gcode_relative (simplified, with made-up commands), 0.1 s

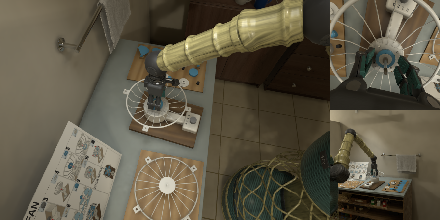R 805 -194 142, 0 0 -100, 12 99 0, 63. Base. Camera 721 311 939, 5 -50 -86, -99 -16 4

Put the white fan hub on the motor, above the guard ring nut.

G91 G1 X0.3 Y-2.7 Z19.5 A0.0 B0.0 C0.3 S62.8
